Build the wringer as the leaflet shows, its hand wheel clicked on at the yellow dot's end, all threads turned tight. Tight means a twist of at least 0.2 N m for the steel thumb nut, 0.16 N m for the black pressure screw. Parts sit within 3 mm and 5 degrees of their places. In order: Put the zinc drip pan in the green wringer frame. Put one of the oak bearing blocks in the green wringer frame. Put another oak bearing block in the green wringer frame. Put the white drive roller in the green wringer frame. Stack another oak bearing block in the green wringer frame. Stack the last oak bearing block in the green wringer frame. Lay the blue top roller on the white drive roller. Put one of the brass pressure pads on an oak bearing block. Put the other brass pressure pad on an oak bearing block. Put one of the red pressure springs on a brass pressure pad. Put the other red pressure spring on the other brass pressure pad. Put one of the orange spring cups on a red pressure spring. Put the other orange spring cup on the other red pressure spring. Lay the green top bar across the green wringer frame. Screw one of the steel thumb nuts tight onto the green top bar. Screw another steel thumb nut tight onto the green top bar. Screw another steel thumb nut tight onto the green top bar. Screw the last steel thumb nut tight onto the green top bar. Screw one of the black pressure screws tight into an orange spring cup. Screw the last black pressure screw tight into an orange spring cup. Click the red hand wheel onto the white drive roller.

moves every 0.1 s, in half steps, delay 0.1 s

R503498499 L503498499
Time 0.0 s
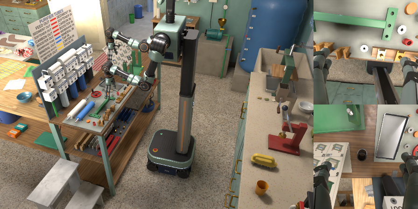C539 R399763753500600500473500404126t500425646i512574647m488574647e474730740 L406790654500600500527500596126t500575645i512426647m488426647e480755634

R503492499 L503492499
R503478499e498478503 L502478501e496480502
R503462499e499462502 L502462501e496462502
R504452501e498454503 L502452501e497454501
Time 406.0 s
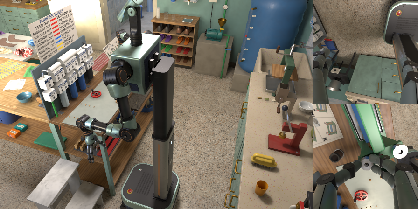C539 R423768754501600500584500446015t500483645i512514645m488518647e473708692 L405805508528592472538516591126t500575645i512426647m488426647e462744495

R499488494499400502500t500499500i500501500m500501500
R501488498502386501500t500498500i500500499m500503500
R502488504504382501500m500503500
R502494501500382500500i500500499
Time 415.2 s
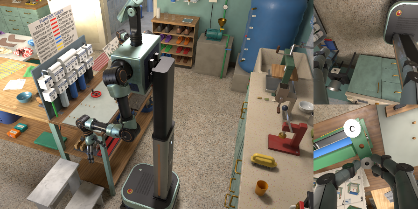C539 R424768753500600500438500422018t500482646i512517647m488518648e474708692 L405806507528592472538516591126t500575645i512426647m488426647e462744495

R503500499500618500500m500497499
R505502496500616500500m500498499
R508502491498616499500i500496499
R506502487500614500500
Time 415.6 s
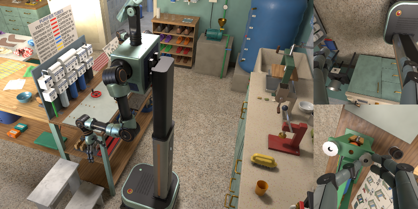C539 R423768754500600501400500495016t500484645i512519648m488516647e475708692 L405806508529592472538516591126t500575645i512426647m488426647e462744495

R503504488500614500500i500495498m500501500
R499502490499616502500t500499501i500494498
R500502493499586502500i500494497
R502500497500536500500t500501500i500494498
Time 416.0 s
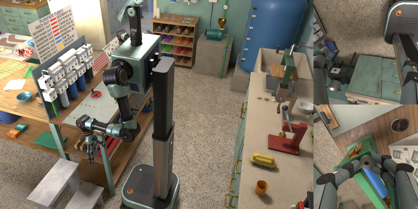C539 R423768753500600500428500569019t500481646i512517647m488517647e475708692 L405806507528592472538516591126t500575645i512426647m488426647e462744495

Rt500502500m500499500
hold
Rt500501500i500498499m500501500
R504492498500472500500t500497499i500502499m500505500
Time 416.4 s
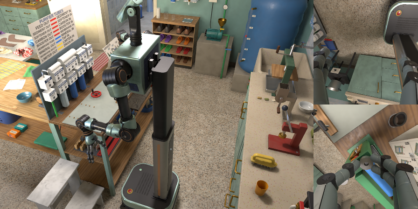C539 R423768753500600500433500575019t500481646i512516647m488517647e475709692 L405806508529592472538516591126t500575645i512426647m488426647e462744495

R506486499500434500500t500496499i500503499
R504486501500412500500i500503499
R503492499500408500500i500503500
R501500498500432500500
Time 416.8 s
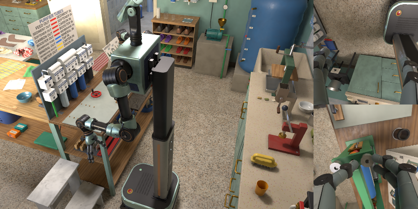C539 R424767753500600500406500534026t500477646i512519646m488522647e476708692 L405805508528592472538516591126t500575645i512426647m488426647e462744495

R501510496i500502501
R499512497502494501500i500501501
R501506498t500502500i500502501m500497500
R502500497t500505500i500501500m500494500
